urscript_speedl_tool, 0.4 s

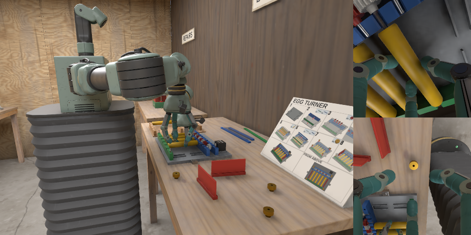R -1 224 729, 0 100 0, -95 0 32, 55, tips 0 -36 147, 31 18 147, -31 18 146. L 30 346 1029, 0 100 1, 24 1 -97, 40, tips 0 23 148, 24 -17 147, -26 -17 146. Base. Camera 387, 0 21 98, 100 2 0

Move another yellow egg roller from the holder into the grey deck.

speedl(in_tool([0.000, 0.000, 0.000, 0.00, 0.00, 0.00]), a=5) # right
rq_move(156) # right
set_thumb([0.000, 0.000, 0.000]) # right
set_index([0.000, 0.000, 0.000]) # right
set_middle([0.000, 0.000, 0.000]) # right
speedl(in_tool([0.000, 0.000, 0.000, 0.00, 0.00, 0.00]), a=5) # left
rq_move(148) # left
set_thumb([0.000, 0.030, -0.002]) # left
set_index([0.014, -0.006, 0.000]) # left
set_middle([-0.016, -0.008, 0.000]) # left
set_base([0.000, 0.000, 0.000])
